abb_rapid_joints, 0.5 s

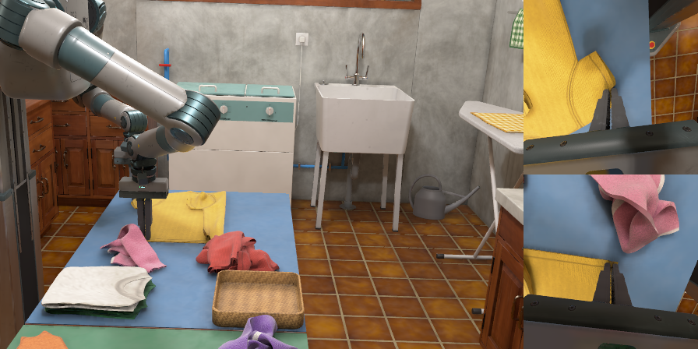R joints 65 9 -129 118 -135 70 36, 289 -19 794, 0 0 -100, -100 0 0, 4. L joints -24 48 -31 135 -158 87 -39, 200 299 794, 0 0 -100, -100 0 0, 5. Torso joints 874. Base. Camera 598 -1600 1476, 1 95 -30, 100 0 3
T_ROB_R: MoveAbsJ [65.4,9.1,-128.6,118.4,-134.7,69.6,36.4], vmax, fine, tool0;
T_ROB_R: g_MoveTo 3.7;
T_ROB_L: MoveAbsJ [-23.7,48.1,-31.1,135.0,-158.1,86.6,-39.5], vmax, fine, tool0;
T_ROB_L: g_MoveTo 4.5;
Set_torso [873.5];
Set_base [0.0,0.0,0.0];

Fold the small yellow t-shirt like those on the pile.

T_ROB_R: MoveAbsJ [66.5,9.5,-127.9,117.2,-130.9,67.6,33.5], vmax, fine, tool0;
T_ROB_R: g_MoveTo 0.0;
T_ROB_L: MoveAbsJ [-20.1,47.8,-30.7,135.2,-153.8,90.6,-39.9], vmax, fine, tool0;
T_ROB_L: g_MoveTo 5.7;
